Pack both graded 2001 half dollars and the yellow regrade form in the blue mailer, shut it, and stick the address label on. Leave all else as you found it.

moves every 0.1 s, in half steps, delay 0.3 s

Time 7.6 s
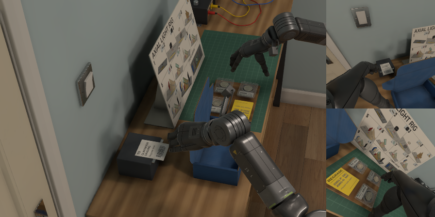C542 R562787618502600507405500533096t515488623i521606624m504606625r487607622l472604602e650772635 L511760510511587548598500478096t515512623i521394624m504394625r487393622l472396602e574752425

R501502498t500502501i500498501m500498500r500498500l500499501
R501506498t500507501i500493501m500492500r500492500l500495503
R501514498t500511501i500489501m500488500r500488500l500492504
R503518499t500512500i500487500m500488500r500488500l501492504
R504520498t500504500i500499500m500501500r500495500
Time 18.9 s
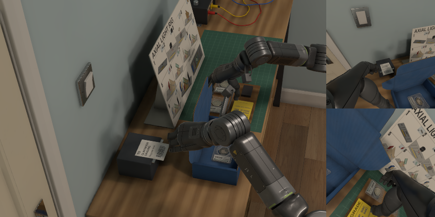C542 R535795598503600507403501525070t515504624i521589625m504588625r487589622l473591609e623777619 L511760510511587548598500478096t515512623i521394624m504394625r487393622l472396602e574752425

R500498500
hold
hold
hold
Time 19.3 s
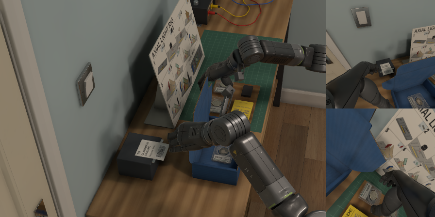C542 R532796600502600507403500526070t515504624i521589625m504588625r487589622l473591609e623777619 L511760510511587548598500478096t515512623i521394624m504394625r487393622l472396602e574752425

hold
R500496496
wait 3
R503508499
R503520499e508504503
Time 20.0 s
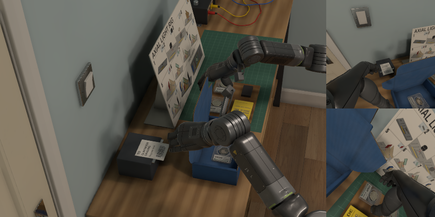C542 R532796600502600507403500526070t515504624i521589625m504588625r487589622l473591609e623777618 L511760510511587548598500478096t515512623i521394624m504394625r487393622l472396602e574752425

R502532501
R502538501
R502538501
R500530500
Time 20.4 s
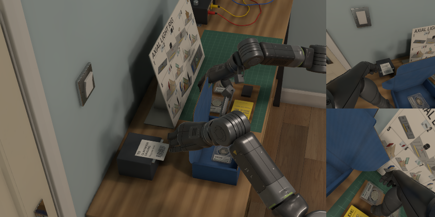C542 R532799600502600507403500526070t515504624i521589625m504588625r487589622l473591609e624778619 L511760510511587549598500478096t515512623i521394624m504394625r487393622l472396602e574752425

R501520498
R501512498
hold
hold
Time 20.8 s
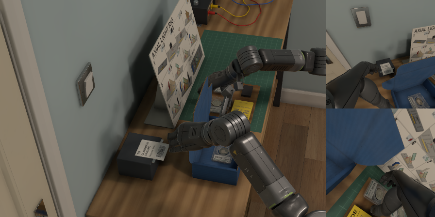C542 R532806600502600507403500526070t515504624i521589625m504588625r487589622l473591609e625781619 L511760510511587548598500478096t515512623i521394624m504394625r487393622l472396602e574752425

hold
Rt500503500i500497500m500497500r500498500l500497501
Rt500505500i500495500m500495500r500496500l500495501
Rt500505500i500495500m500495500r500496500
Rt500505500i500495500m500495500r500495500l500497500
Rt500499500i500495500m500499500r500495500l499497499
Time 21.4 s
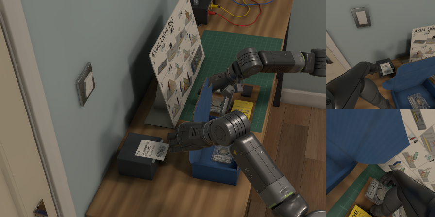C542 R532807600502600507403500526067t515506624i521588625m504587625r487588622l473589609e625781618 L511760510511587548598500478096t515512623i521394624m504394625r487393622l472396602e574752425

Rt500503500i500499500r500494500l500496499
Rt500509500i500498500m500499500
Rt500515499i500497500m500497499r500499500
Ri500496500
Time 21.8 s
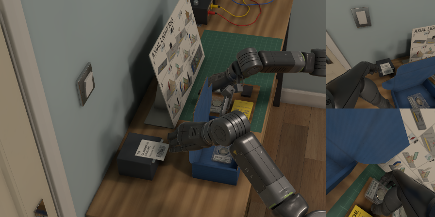C542 R532807600502600507403500526062t515507624i521583625m504583626r487583622l473583609e625781618 L511760510511587548598500478096t515512623i521394624m504394625r487393622l472396602e574752425

Ri500494499m500496499l500498500
hold
Ri500493500
hold
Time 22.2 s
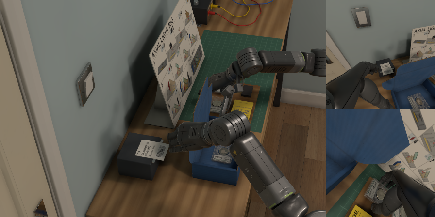C542 R532807600502600507403500526059t516510624i521584626m504584625r487583622l473581609e625781618 L511760510511587548598500478096t515512623i521394624m504394625r487393622l472396602e574752425

hold
R503492499
R504484498
R509472494
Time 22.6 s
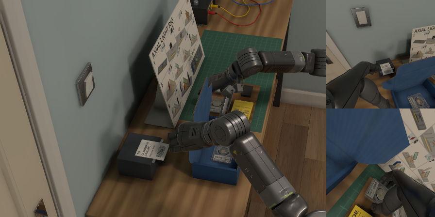C542 R532807600502600507403500526059t516510624i521583625m504583625r487583622l473579609e625781618 L511760510511587548598500478096t515512623i521394624m504394625r487393622l472396602e574752425

R517462485
R530452472
R542448456
R550450440
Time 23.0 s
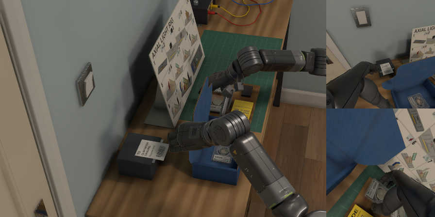C542 R533804599502600507403500526059t516510624i521583626m504583625r487583622l473579609e625780619 L511760510511587548598500478096t515512623i521394624m504394625r487393622l472396602e574752425

R549454427498502499500
R536460414
R522468405e454490464
R503478398
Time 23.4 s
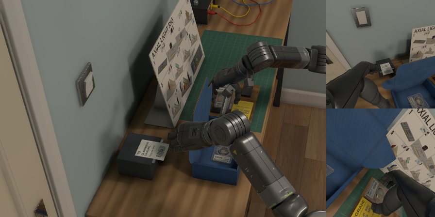C542 R541794590502600507403500526059t515510624i521583626m504583625r487583622l473579609e624779619 L511760510511587548598500478096t515512623i521394624m504394625r487393622l472396602e574752425

R490484396500502500500
R475492398
R467498403
R463502413
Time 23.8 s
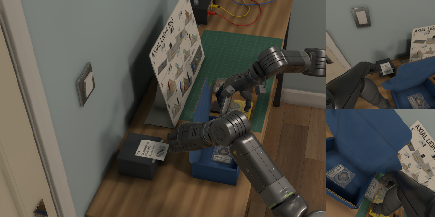C542 R544789570502600507404500527059t515510624i521583626m504583625r487583622l473579609e614777609 L511760510511587548598500478096t515512623i521394624m504394625r487393622l472396602e574752425

R463502424500502500500
R472502444
R482500465
R492500486
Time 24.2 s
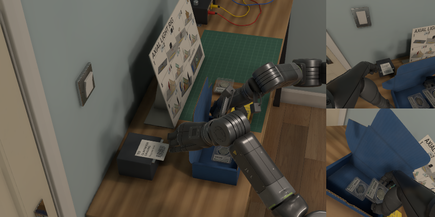C542 R537789551502600507404500528059t515510624i521583626m504583625r487583622l473579609e604776595 L511760510511587549598500478096t515512623i521394624m504394625r487393622l472396602e574752425

Rt498512499r501498499
R503498502
hold
hold
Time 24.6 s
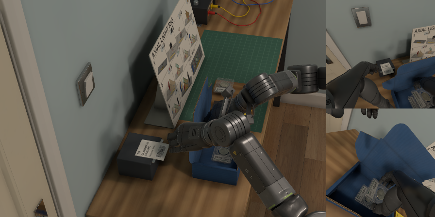C542 R533790545502600507404500528059t515510624i521583626m504583625r487583622l473579609e601775590 L511760510511587549598500478096t515512623i521394624m504394625r487393622l472396602e574752425

hold
hold
R502498504t501512499m500496500
hold
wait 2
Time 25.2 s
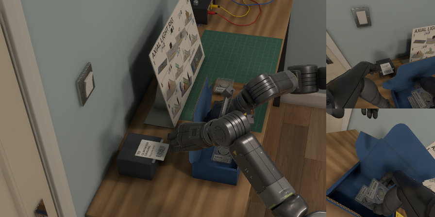C542 R533790545502600507404500528059t514510624i521583626m504584625r488583621l473579609e602775590 L511760510511587549598500478096t515512623i521394624m504394625r487393622l472396602e574752425

R502514501
R499532502
R499554502e513524509
R499562502
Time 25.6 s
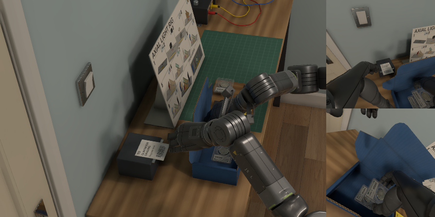C542 R533790545502600507404500528059t515510624i521583626m504583625r488583621l473579609e602776590 L511760510511587549598500478096t515512623i521394624m504394625r487393622l472396602e574752425

R502564501
R502554501
R503538502
R502520501
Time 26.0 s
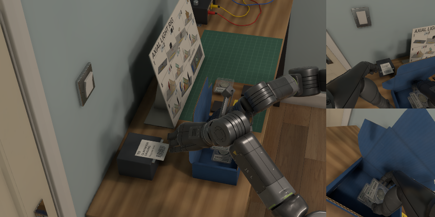C542 R533801545502600507404500528059t515510624i521583626m504583625r488583621l473579609e605781591 L511760510511587549598500478096t515512623i521394624m504394625r487393622l472396602e574752425

R502506501
hold
hold
Rt501506500i500497500m500498500r500499500
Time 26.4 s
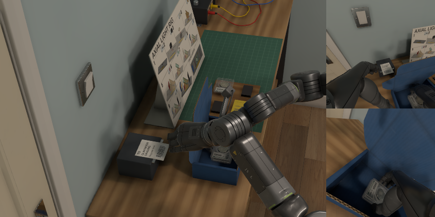C542 R533808546502600507404500528059t515510624i521583626m504583625r488583621l473579609e606784592 L511760510511587549598500478096t515512623i521394624m504394625r487393622l472396602e574752425

Rt500499500i500499500m500499500r500499500
Ri500501500m500501500r500501500l500501500
Rt500499500i500502500m500502500r500502500l500502500
Rt500499500i500503500m500503500r500503500l500503500
Rt500498500i500503500m500504500r500504500l500504500
Rt500495500i500505500m500507500r500506500l500509500
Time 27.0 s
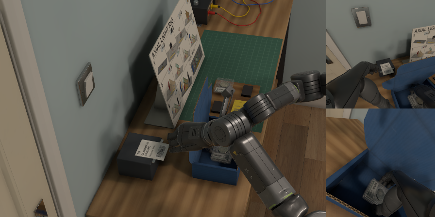C542 R533809546502600507404500528062t515507624i521585626m504584626r488584621l473580609e606784592 L511760510511587549598500478096t515512623i521394624m504394625r487393622l472396602e574752425

Rt500496500
Rm500505499l501504500
Rl500503499
R502494501
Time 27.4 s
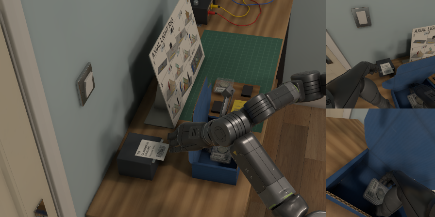C542 R533808546502600507404500528072t515504624i521590626m504591626r488590621l472590609e606784592 L511760510511587549598500478096t515512623i521394624m504394625r487393622l472396602e574752425

R502488501
R502472501m501500500
R503452499
R507434504m500499500
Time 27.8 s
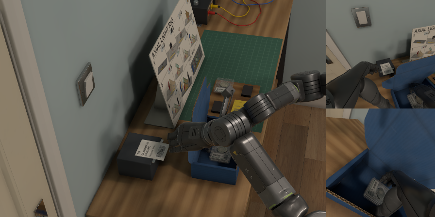C542 R533808546502600507404500528074t515503624i521590626m504593625r488591621l473591609e606784592 L511760510511587549598500478096t515512623i521394624m504394625r487393622l472396602e574752425

R511426512m500498500
R522430528e498468525
R535444546
R545464567
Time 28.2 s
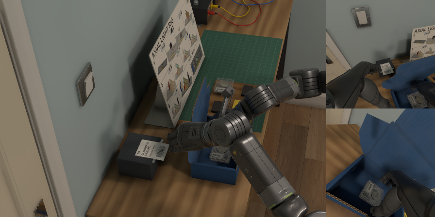C542 R534796547502600507404500528074t515503624i521590626m504592625r488591621l473591609e604779592 L511760510511587549598500478096t515512623i521394624m504394625r487393622l472396602e574752425

R550482582
R547496594500502500500
R543506596
R538516597
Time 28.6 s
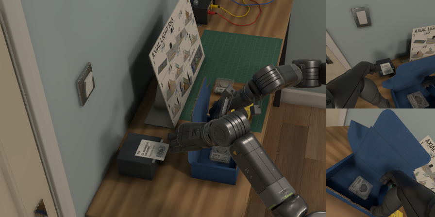C542 R542788559502600507404500528073t515503624i521590626m504591625r488591621l473591609e609777603 L511760510511587549598500478096t515512623i521394624m504394625r487393622l472396602e574752425

R533522597e570506568
R529526592500502500500e570504561
R526526583e565502551
R520522565
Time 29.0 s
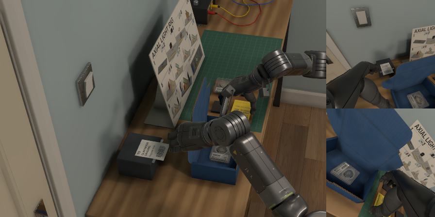C542 R549791578502600507404500529073t515503624i521590626m504591625r488591621l473591609e622779617 L511760510511587549598500478096t515512623i521394624m504394625r487393622l472396602e574752425

R514514545
R508508524
R505504508
R502498501
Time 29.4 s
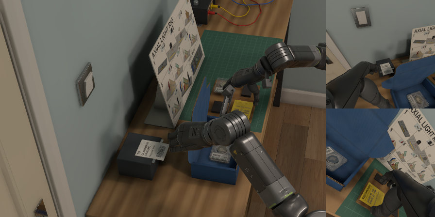C542 R553796592502600506405500530073t515503624i521590626m504591625r488591621l473591609e634780625 L511760510511587548598500478096t515512623i521394624m504394625r487393622l472396602e574752425

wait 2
R501498498500502500500
R501500498
R501508498
R503518499
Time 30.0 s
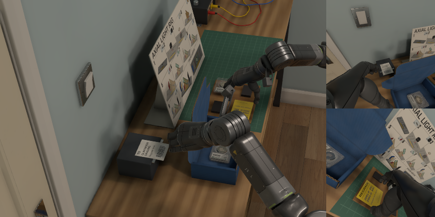C542 R554797594502600506405500530073t515503624i521590626m504591625r488591621l473591609e635780626 L511760510511587548598500478096t515512623i521394624m504394625r487393622l472396602e574752425

R502532501
R502538501
R500536500
R501528498
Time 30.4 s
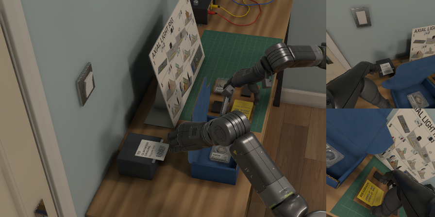C542 R554800593502600506405500531073t515503624i521590626m504591625r488591621l473591609e636782626 L511760510511587548598500478096t515512623i521394624m504394625r487393622l472396602e574752425

R501518498
R502512497
R503504499
R501500498
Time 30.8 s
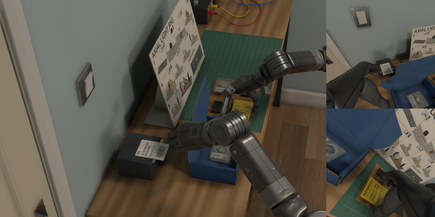C542 R553807594502600506405500531073t515503624i521590626m504591625r488591621l473591609e638784626 L511760510511587548598500478096t515512623i521394624m504394625r487393622l472396602e574752425

hold
hold
hold
hold
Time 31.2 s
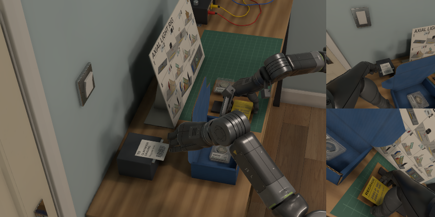C542 R553808594502600506405500531073t515503624i521590626m504591625r488591621l473591609e638785626 L511760510511587548598500478096t515512623i521394624m504394625r487393622l472396602e574752425

R501496498
R502496497
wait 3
Rt500506500i500496499m500495500r500494500l500495501
Ri500491499l500495501
Rt500506500i500495500m500495500r500495500l500496500
Rt500501500m500495500r500496500l499501499
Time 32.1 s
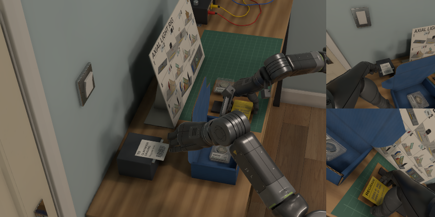C542 R554808593502600506405500531073t515503624i521590626m504591625r488590621l473591609e638785626 L511760510511587548598500478096t515512623i521394624m504394625r487393622l472396602e574752425

Rm499500500r500495500l499502498
Rt500506500i500496500l499499498
Rt500510500i500495500m500500501r500500501
Rm500499500
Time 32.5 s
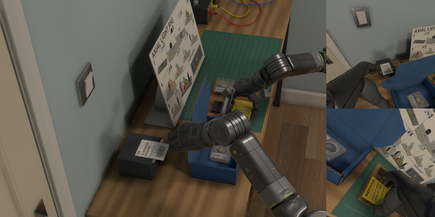C542 R554808593502600506405500531064t515506624i521585625m504585625r488584621l474582611e638785626 L511760510511587548598500478096t515512623i521394624m504394625r487393622l472396602e574752425

Rm500498500
Rr500499499
hold
hold
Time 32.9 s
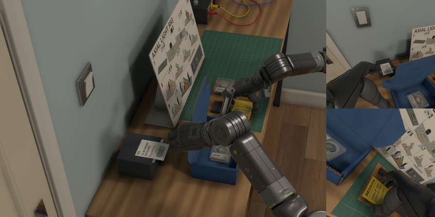C542 R554808593502600506405500531063t515508624i521584625m504586625r488584622l473581609e638785626 L511760510511587548598500478096t515512623i521394624m504394625r487393622l472396602e574752425

R501492498
R501484498
R498468492
R496456481
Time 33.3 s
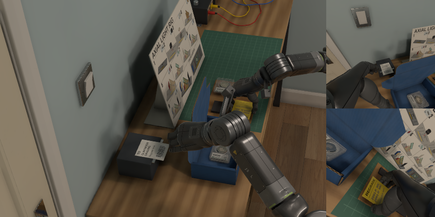C542 R554808593502600506405500531063t515508624i521584625m504585625r488584621l473581609e638785625 L511760510511587548598500478096t515512623i521394624m504394625r487393622l472396602e574752425

R491444461500498500500
R487438446
R481438429
R477444414
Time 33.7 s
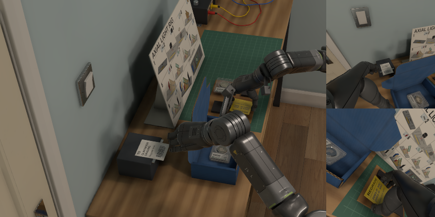C542 R553802591502600506405500531062t515508624i521584625m504586625r488584621l473581609e633782624 L511760510511587548598500478096t515512623i521394624m504394625r487393622l472396602e574752425

R470458402500498500500e422478436
R465472399e428478430
R461488401
R455496403500498500500
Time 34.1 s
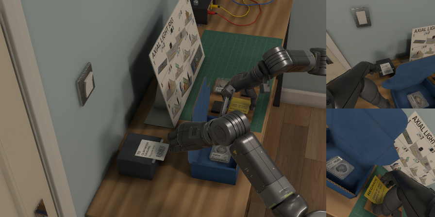C542 R548790576502600506405500530062t515508624i521584625m504586625r488584621l473581609e618779613 L511760510511587548598500478096t515512623i521394624m504394625r487393622l472396602e574752425

R454504412
R457504425
R471506446
R480502464
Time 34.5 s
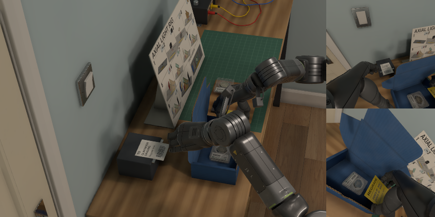C542 R539788556503600506404501529062t515509624i521584625m504586625r488584621l473581609e606776598 L511760510511587548598500478096t515512623i521394624m504394625r487393622l472396602e574752425

R492500483
hold
hold
hold
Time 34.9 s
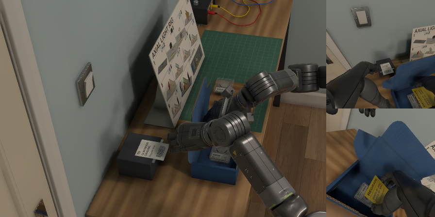C542 R533789546503600507404501528062t515509624i521584625m504586625r488584621l473581609e602775590 L511760510511587549598500478096t515512623i521394624m504394625r487393622l472396602e574752425

hold
hold
R502500504
hold
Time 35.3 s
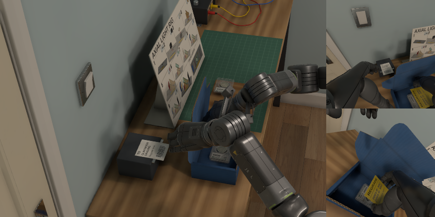C542 R533789545502600506404500528062t515509624i521584625m504586625r488584621l473581609e602775590 L511760510511587549598500478096t515512623i521394624m504394625r487393622l472396602e574752425

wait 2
R500512500502498501500
R499528502
R498552503500498500500
R498562503
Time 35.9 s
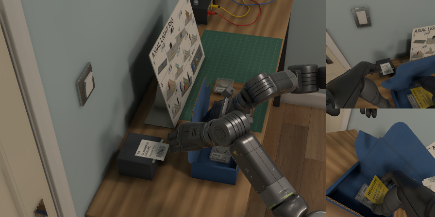C542 R533790546502600506404500528062t515509624i521584625m504586625r488584621l473581609e602775590 L511760510511587549598500478096t515512623i521394624m504394625r487393622l472396602e574752425

R499564502e515528507
R500552500
R502534501
R502520501
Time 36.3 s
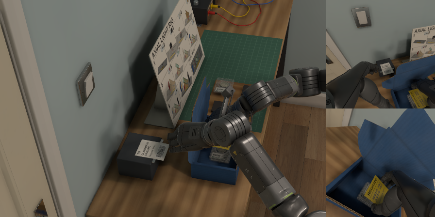C542 R532801546502600507404500527062t515509624i521583625m504586625r488584621l473581609e605781591 L511760510511587549598500478096t515512623i521394624m504394625r487393622l472396602e574752425

R502506501t499507500i499495500m501496500r500499500l500499500
hold
hold
R502498501t501507500i500494500m500499500r500499500l500499500
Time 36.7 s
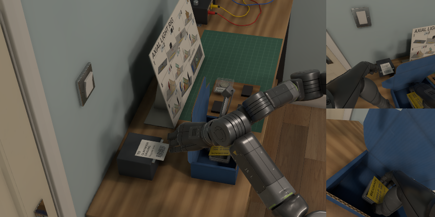C542 R532807546502600507404500527059t515510624i521583625m504584625r488583621l473581609e606783592 L511760510511587549598500478096t515512623i521394624m504394625r487393622l472396602e574752425

R502498501
hold
hold
Rt501506500i500496500
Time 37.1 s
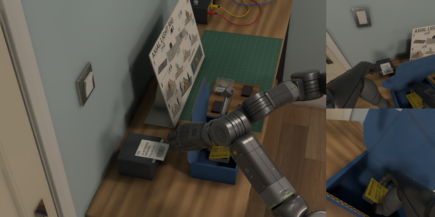C542 R532807546502600507404500527058t514511624i521582626m504583625r488582621l473580609e606783592 L511760510511587549598500478096t515512623i521394624m504394625r487393622l472396602e574752425

Rt501502500i500498500
Rt500499500i500501500m500501500
Rt500499500i500501500r500501500l500501500
Rt500498500i500502500m500502500r500503500l500503500
Rt500498500i500502500m500503500r500504500l500504500
Rt500495500i500505500m500505500r500506500l500506500
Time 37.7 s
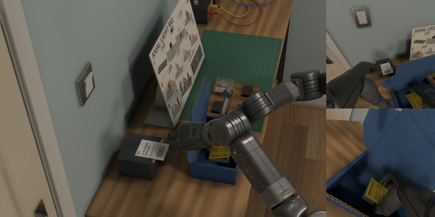C542 R531807546502600507404500527060t514509624i521584626m504584625r488582621l473580609e606783592 L511760510511587549598500478096t515512623i521394624m504394625r487393622l472396602e574752425

Rt501495500i500505500m500506500r500506500l501508500
Rm500506500
hold
Rm500503500l499502499
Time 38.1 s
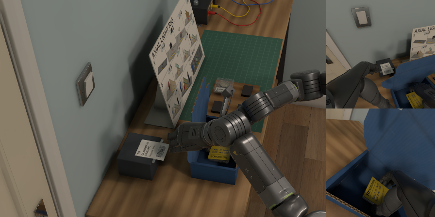C542 R532807546502600507404500527069t514505624i521589626m504588625r488589621l472588609e606783592 L511760510511587549598500478096t515512623i521394624m504394625r487393622l472396602e574752425

R502490501
R503478502
R504450500m499500500l500501500
R503424499m500499500
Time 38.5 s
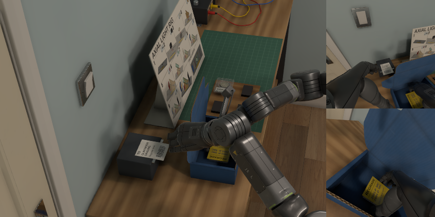C542 R532807546502600507404500527073t515503624i521590626m504592626r488590621l472591608e606783592 L511760510511587549598500478096t515512623i521394624m504394625r487393622l472396602e574752425

R503418499m500498500
R502432501m500498500
R502462501
R502482501
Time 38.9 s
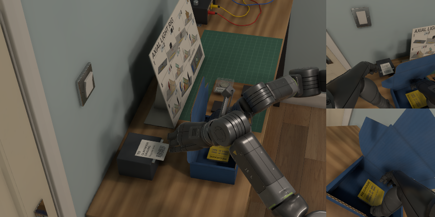C542 R532794546502600507404500527073t515503624i521590626m504592625r488591621l472593608e603777591 L511760510511587549598500478096t515512623i521394624m504394625r487393622l472396602e574752425

hold
hold
R503486499501498503500t500502500i500499500m500498500r500497500l500499501 L496498502502500501500t500499500i500501500m500502500r500502500l500501501
R506470499500498504500t500508500i500494500m500493500r500492500l500493501 L490500501504500500500t500493501i500507501m500507500r500507500l500505503
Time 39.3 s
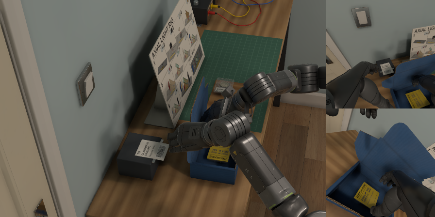C542 R532789546502600507404500527073t515503624i521590626m504591625r488591621l472592608e602775590 L511760510511587549598500478096t515512623i521394624m504394625r487393622l472396602e574752425

R507444497499496509500t500512500i500489500m500488500r500487500l500488501 L483502501506498499500t500488501i500512501m500512500r500512500l500508504
R509422496500494514500t500512500i500489500m500488500r500488500l500487500e493464507 L481502500506498499500t500485501i500514501m500512500r500512500l500508504
R510402495501492517500t500511500i500489500m500488500r500488500l500489500e490454508 L483500501506498499500t500487500i500512500m500512500r500512500l501508504
R510392495500492519500t500510500i500488500m500488500r500490500l500490500e490450505 L486500500t500488500i500511500m500512500r500512500l501507503
R503390495500492519500t500509500i500494500m500494500r500496500l500495500 Lt500487500i500511500m500512500r500512500l501511502
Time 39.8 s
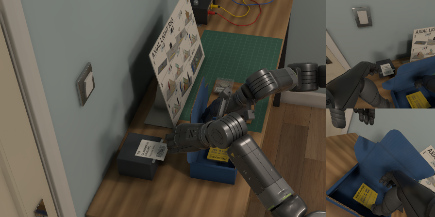C542 R532782545497600507403496525055t515512624i521582626m504582626r488580621l472582609e601771591 L508761510511585551598500479084t515503624i521405625m504403625r488403622l472402606e574753426

R492392497500492519500t500503500i500494500m500495500r500496500l500496500 L497498501502500501500t500494500i500510500m500511500r500511500l500512501
R474404500500492519500t500503500 Lt500496500i500505500m500505500r500505500
R456420505499492521500i500497499m500498499 L503498499t500498500i500503500m500504500r500503500l499503500
R443444511500492519500t501507499i500495499m500497499 Lt500497500l500501500
